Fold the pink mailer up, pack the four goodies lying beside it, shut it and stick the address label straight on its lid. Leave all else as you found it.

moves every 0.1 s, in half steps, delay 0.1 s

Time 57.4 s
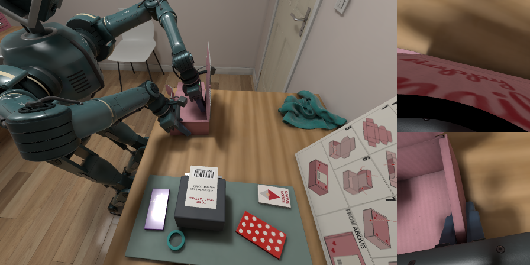C548 R487631371554584501501500400009e434557305 L501630407531595501503500400040e457551471

L487418507
L471420513502500501488
L444442523507498508500
L419474533511498514495
L410494538513498515500e478470522
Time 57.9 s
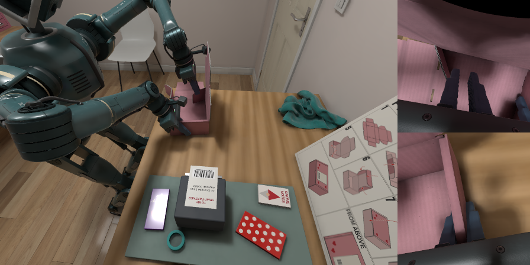C548 R487631371554584502503500400009e434557304 L491611411528596504504503400011e451540478

L407502539514498516500
L408506537514498516500
L407510539513498515491
L413524535511498514500e490490511
L425546530512498513500
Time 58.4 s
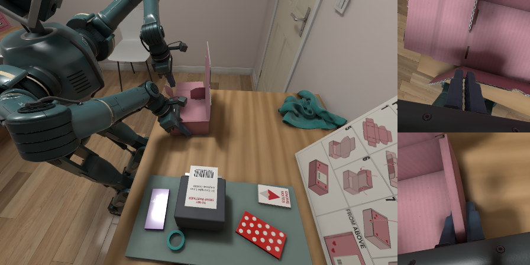C548 R487631371554584502503500400009e434557304 L465612422515598516504515401000e446535484

L458574517507498508500
L488590510501498503500
L509574522494500495500
L523544538485504486500
R504528496499500493500 L541520543477504484500e473514585
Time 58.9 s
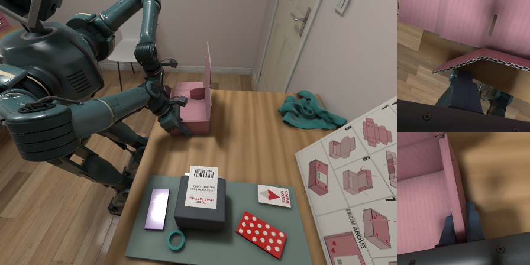C548 R487631371554584502503500400009e434557304 L459630428514598516505516401000e449542488

L555506538472502488500e464520596
L564502523468504497500e466536590
L569502505468504506500e478542567
L568502485472502515500e499538529
L563502464476502522500e519532494
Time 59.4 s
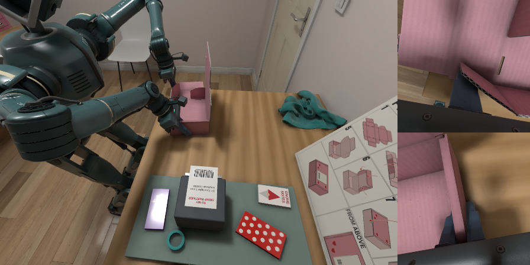C548 R487631371554584502503500400009e434557304 L474631434518598488502488401000e443551507

L551502447484504528500
L534502436493504532500
L512502432505504531500
L493502434513504529500
L478500446516502521500
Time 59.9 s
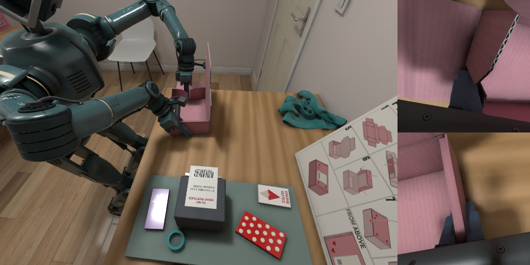C548 R487631371554584502503500400009e434557304 L482631419489598482504482402000e455557489

L470500462518502513500
L470502471518502509500
L472502475517502506500
L483502485
L496502496502500501500
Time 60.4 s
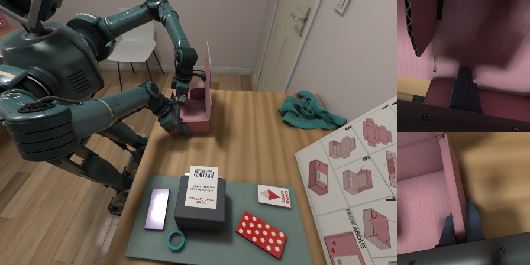C548 R487631371554584502503500400009e434557304 L474631409478598498503498400000e458555476

Le499494497
hold
hold
hold
hold
L504504500
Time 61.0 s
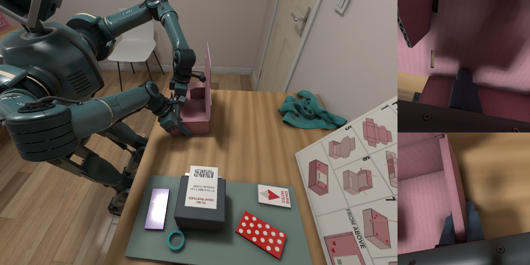C548 R487631371554584502504500400009e434557304 L474631409478598498503498400000e458554476

hold
hold
L503504499
hold
hold
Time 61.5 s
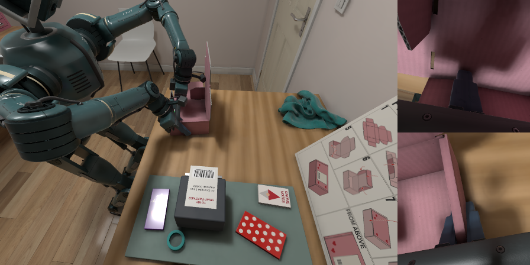C548 R487631371554584502504500400009e434557304 L474631409478598498503498400000e458555476

hold
R503526495 L527502518488498496500
L550502538477496488500
L548502555474496480500
L531500563479498474500
L518496572489498477500
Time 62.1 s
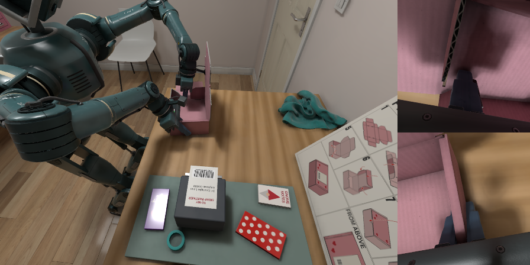C548 R487631371554584502504500400009e434557304 L482631419490598482504482402000e453557494

L511492581500498482500e456484570
R503526495 L512486593509500491500
L514482597512500499500
L513490591502500501500
L508498582488500501500
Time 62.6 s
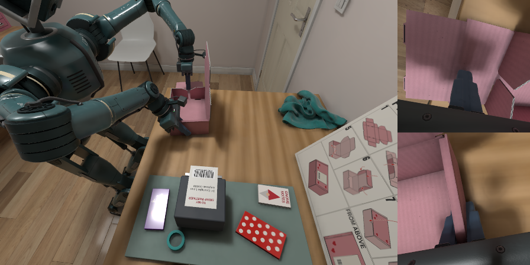C548 R487631371554584502504500400009e434557304 L486628443501599484503484401000e441556512

L506504581482500500500e441528569
L506508577480500499500
L505524561479500501500
L505542538478500500500
L504550511480500499500
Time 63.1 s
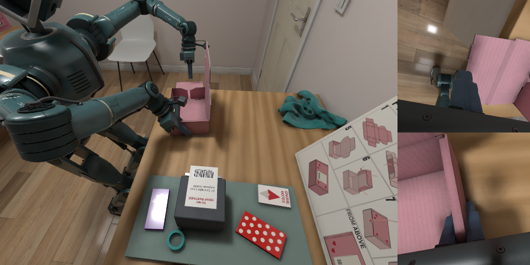C548 R487631371554584502504500400009e434557304 L487631463501594466503466406000e427566527

L502548492482500500500
L504538475487500500500
L504522466491498500500
L504492475
L503466490
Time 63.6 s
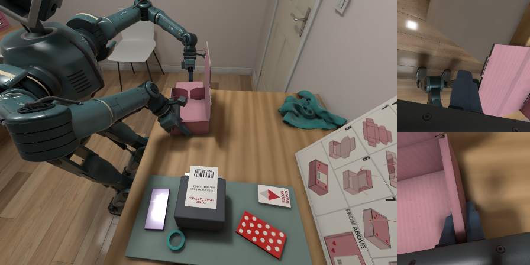C548 R487631371554584502504500400009e434557304 L487640459502588453503453412000e428570527

L501452494502500501500e496474498
L501448489506500501500e500472496
L504444484509500500500e507474490
L504444479509502500500e512472486
L504444470509500500500e517468479
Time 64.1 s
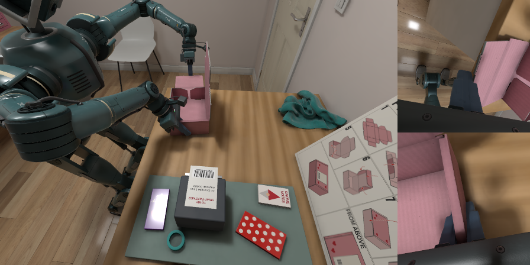C548 R487631371554584502503500400009e434557304 L487626456502591458503458409000e429563525

L503446463508500502500
L503450454505500503500
L504456446504500502511
L505464449513500500500
L504472455527500500525
